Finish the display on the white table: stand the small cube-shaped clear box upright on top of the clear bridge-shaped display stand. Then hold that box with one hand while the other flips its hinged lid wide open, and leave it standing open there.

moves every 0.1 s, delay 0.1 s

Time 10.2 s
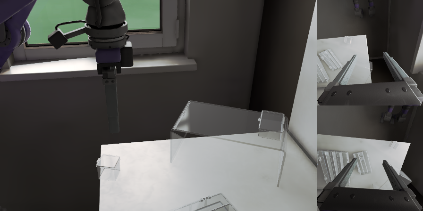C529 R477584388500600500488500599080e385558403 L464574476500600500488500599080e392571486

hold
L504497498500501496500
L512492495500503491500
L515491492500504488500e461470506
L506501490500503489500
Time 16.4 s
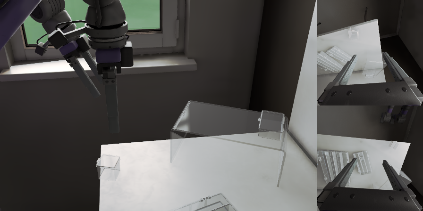C529 R476584388500600500488500599080e396572400 L459602455545589496503503600080e338555501

Re497497501
L499504498500500499500
L496512493500501495500
L493522486500502491500
L489532480499503488500
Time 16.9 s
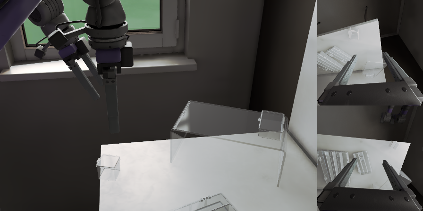C529 R477584388500600500488500599080e396572400 L459604454548588495504503600080e336555502

L487538476499504486500
L485541474499505485500
L486542473499505484500
L487542474499504484500
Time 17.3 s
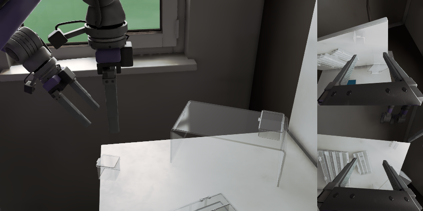C529 R476584388500600500488500599080e396572400 L454620444565576491510502599080e329557509

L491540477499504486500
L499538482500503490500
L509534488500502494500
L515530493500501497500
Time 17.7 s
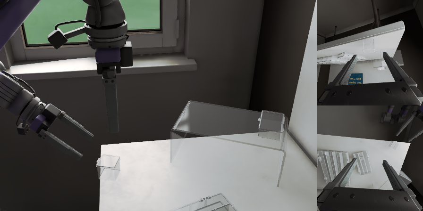C529 R476584388500600500488500599080e396572400 L450637434579560487516500599080e335556507

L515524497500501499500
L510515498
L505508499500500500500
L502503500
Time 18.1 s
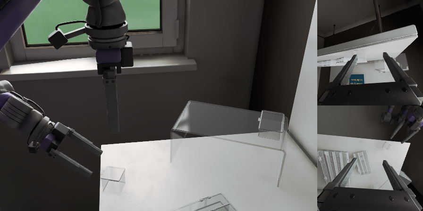C529 R477584388500600500488500599080e396572400 L456648432581558486517500598080e345556499

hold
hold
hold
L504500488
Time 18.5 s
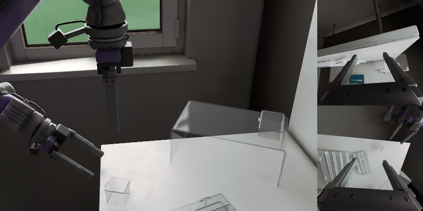C529 R476584388500600500488500599080e396572400 L456648432581557486517500599080e346556498

L509500476500501500500
L512501468
L513501466500502500500
L512500466
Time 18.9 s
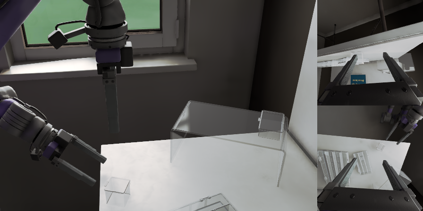C529 R477584388500600500488500599080e396572400 L460649423581557485518500598080e352557493

L511500469
L507500478499501500500
L504500487
L502500495500501500500
